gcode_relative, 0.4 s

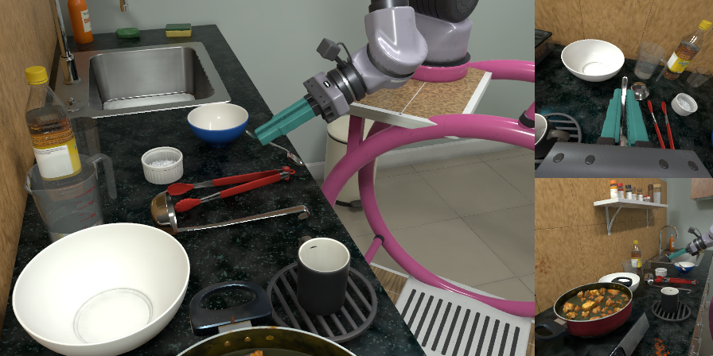R 342 510 230, 63 62 -47, 73 -67 9, 7. Camera -33 1160 640, 41 -73 -55, -87 -49 0

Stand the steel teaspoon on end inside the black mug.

G91 G1 X-63.0 Y61.7 Z7.9 A11.3 B-7.2 C-8.2 S0.0
